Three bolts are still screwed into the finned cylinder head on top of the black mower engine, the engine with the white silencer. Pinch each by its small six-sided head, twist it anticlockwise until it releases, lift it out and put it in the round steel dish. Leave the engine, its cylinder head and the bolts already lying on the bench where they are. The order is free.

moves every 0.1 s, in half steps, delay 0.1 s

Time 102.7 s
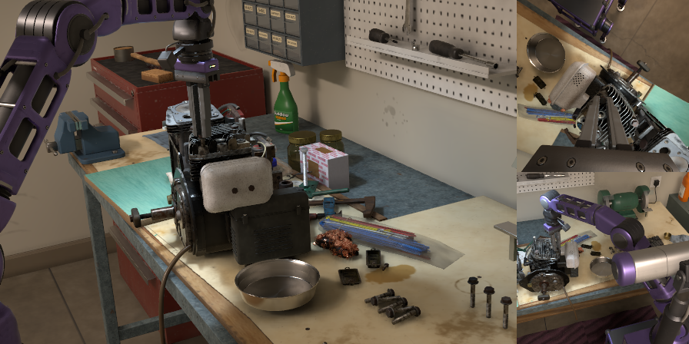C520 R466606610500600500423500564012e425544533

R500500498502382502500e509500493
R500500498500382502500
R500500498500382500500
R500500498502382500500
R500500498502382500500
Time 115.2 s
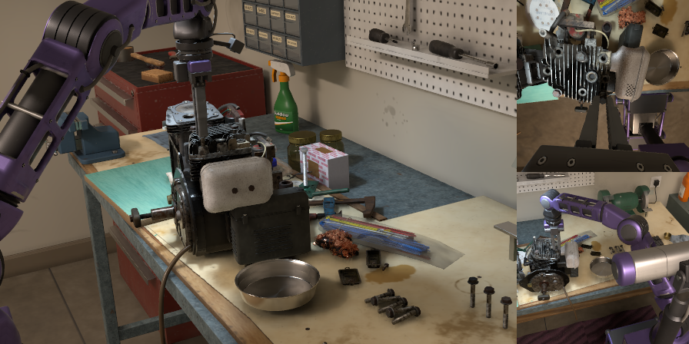C520 R466606610500600500534500406012e435546528

hold
hold
hold
hold
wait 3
R500498500500532500510
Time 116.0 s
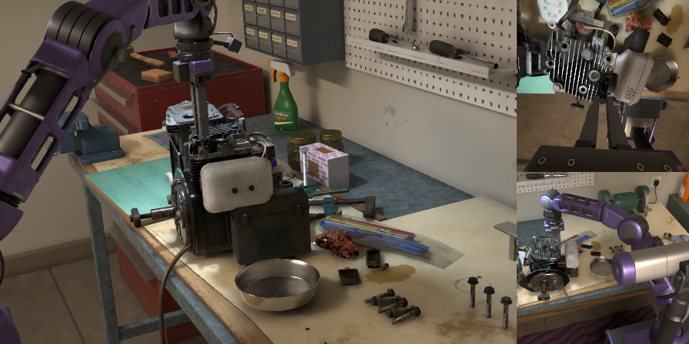C520 R466606610500600500540500408012e435546528

R500498500500566500509
R500498500500592500500
R500500500498608500500
R500500500498616500500
R500502500498618500500
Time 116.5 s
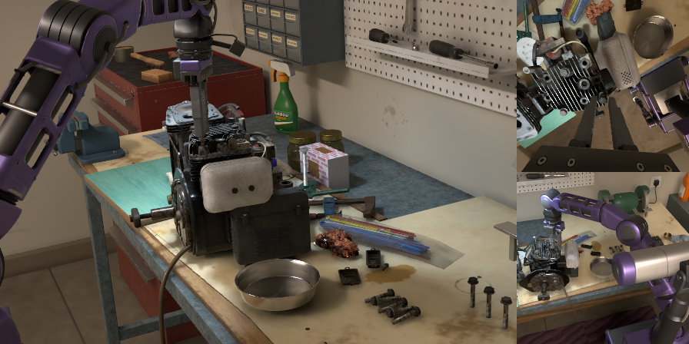C520 R466605610500600500468500405021e433545529

R500502498498618500500
R500500500498618500500
R500500500498618498500
R500500500498618498500
R500500500500618500500e477498510
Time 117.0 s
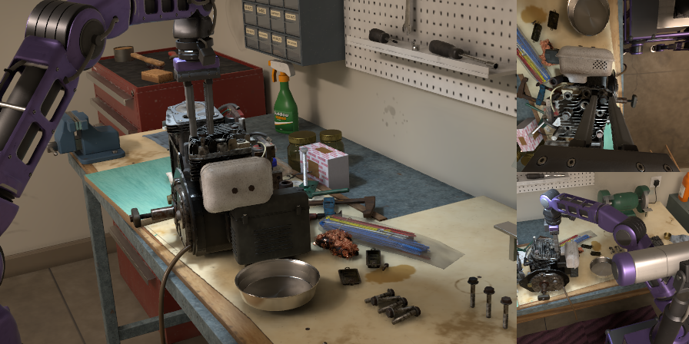C520 R466606610500600500401500486021e428544531

R502500500500618500500
R500500500498618500500
R500500500498618500500
R500500500498618500500
R500500500498618498500
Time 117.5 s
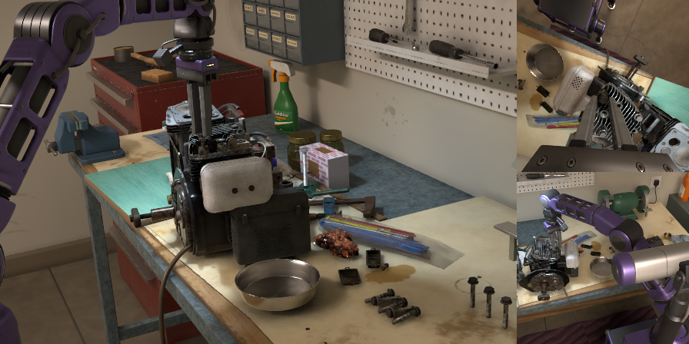C520 R466605610500600500442500582021e423544534

R500502500498618498500
R500500500500618500500
R500500500500618500500
R500500500498616500500
R500500500498618498500
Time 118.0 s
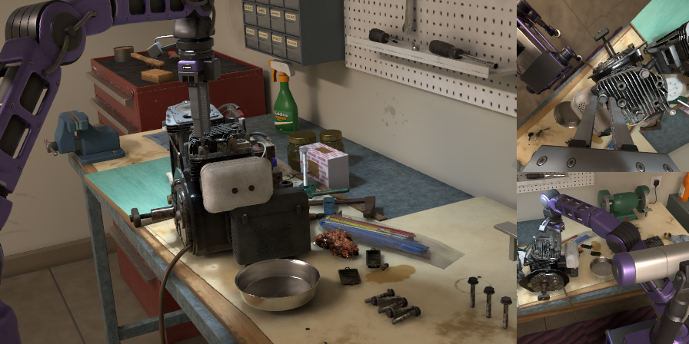C520 R466606610500600500546500589021e419544537

R502500500498618498500
R498500500500618498500
R500500500500612500500
R500500498500582500500
R500500500500546500479
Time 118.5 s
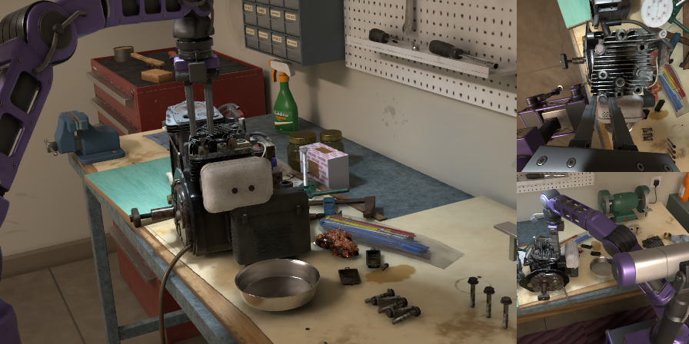C520 R466605610500600500600500504021e415545539

R500500500500508500500
R500500500500476500500
R502500500500434500500
R502500500500400500500
R502500500502386500500
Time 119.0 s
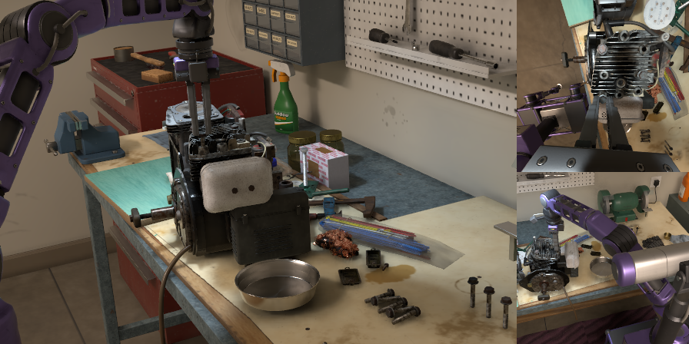C520 R466605610500600500597500525012e416545539

R500500500502382500500
R500500500502382500500
R500500500500382502500
R500500500500382502500
R500500500500382502500
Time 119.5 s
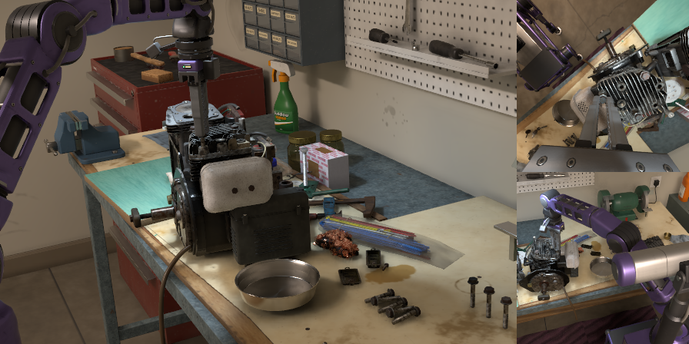C520 R466605610500600500522500598012e420544536

R500500500502382502500
R500500500502382502500
R500502500502382500500
R500502500502382500500
R500500500502382502500
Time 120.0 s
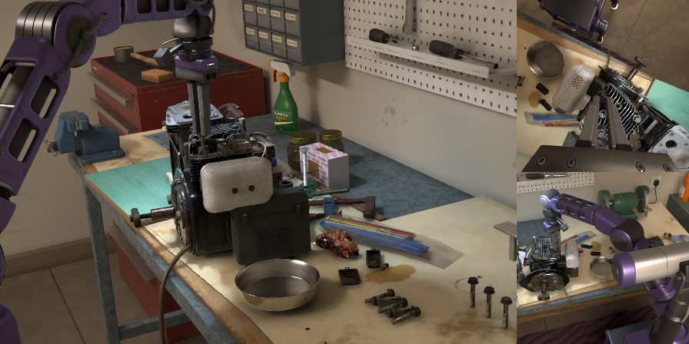C520 R466605610500600500423500564012e424544534

R500500500500382502500
R500500500502382500500
R500500500502382500500
R500500500502382500500e510498495
R500500500500382502500
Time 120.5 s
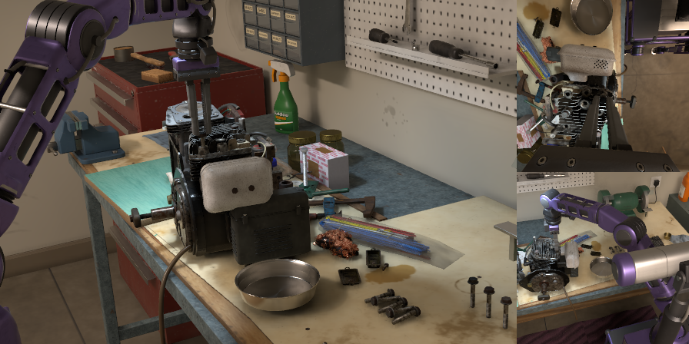C520 R466605610500600500408500461012e428544531

R500500500502382502500
R500500500502382502500
R500500500502382500500
R500500500502384500500
R500500500502398500500
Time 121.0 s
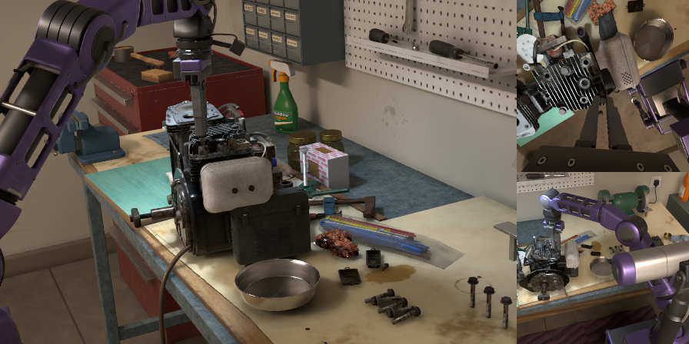C520 R466605610500600500493500400012e432545530

R500500500502420500500
R500500500502454502500
hold
R500500500500498500500
hold
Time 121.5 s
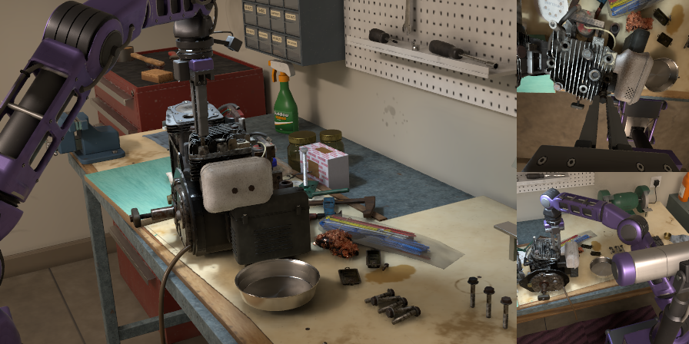C520 R466605610500600500540500408012e435546529

R500500500500506500510
R500500500500532500509
R500500500500562500500
R500500500498590500500
R500500500498608500500
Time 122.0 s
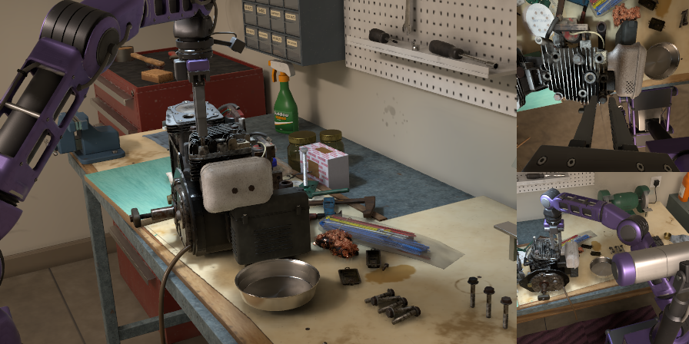C520 R466605610500600500509500400021e434545529

R500502500498616498500
R500500500498618498500
R500500500498618500500
R500500500498618500500
R502500500498618500500
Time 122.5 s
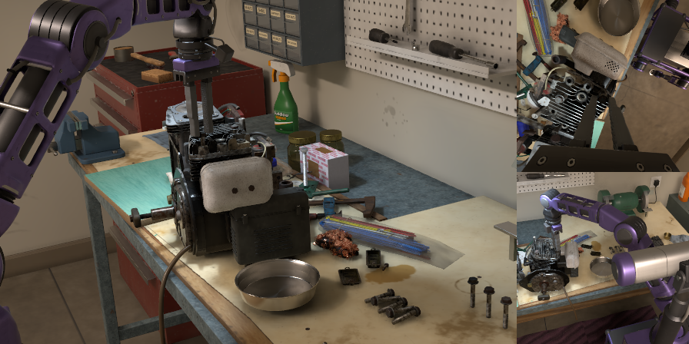C520 R466605610500600500417500445021e429544531

R500500500498618498500
R500500500498618498500
R500498500500618500500
R502500500500618500500
R500500500498618500500
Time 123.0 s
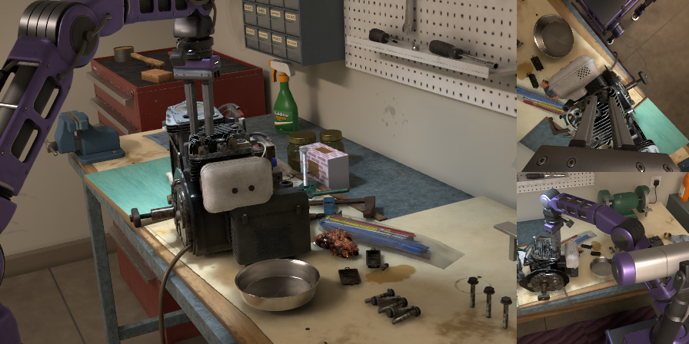C520 R466605610500600500413500549021e425544533

R500502500498618498500
R500502500498618498500
R500500500500618500500
R500500500500618500500
R500500500498618500500
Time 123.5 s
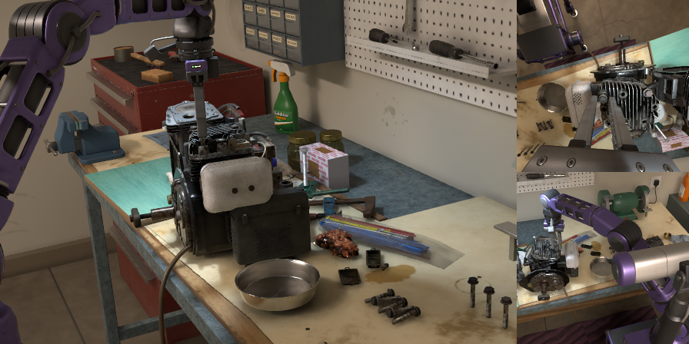C520 R466605610500600500504500600021e421544535

R500500500498618500500
R500500500498618498500
R498498500500618498500
R500500500500618498500
R502500498500612500500
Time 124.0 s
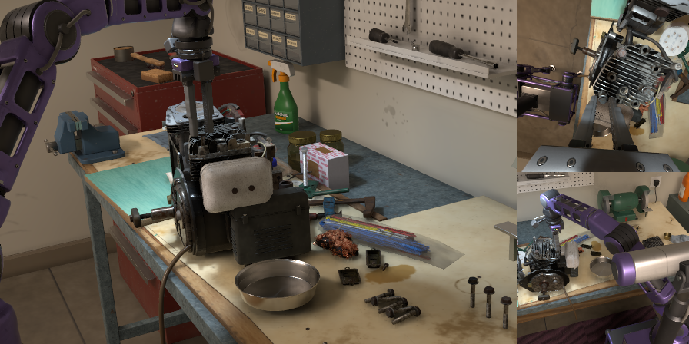C520 R466605610500600500591500542021e417544538

R500500500500582500500
R500500500498546500479
R500500500498508500500
R500502502500476500500
R502500500502434500500
